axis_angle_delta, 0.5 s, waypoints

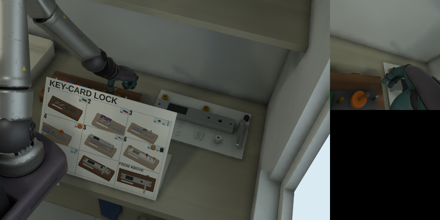R 527 -29 923, 1 -2 -100, 94 -35 1, 66, tips 15 6 124, 24 88 126, 6 87 125, -10 40 66, -22 39 59. Base. Camera -358 -563 1938, 63 26 -73, 46 -88 9

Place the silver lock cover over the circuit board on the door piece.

position: 4.8 -14.1 -1.6; rotation: 0.03 0.03 1.00 28.8; gripper: 6.6; thumb: 0.0 0.0 -0.1; index: 0.0 0.1 0.0; middle: 0.0 0.1 0.0; ring: 0.0 0.0 0.0; little: 0.0 0.0 0.0
base: 0.0 0.0 0.0
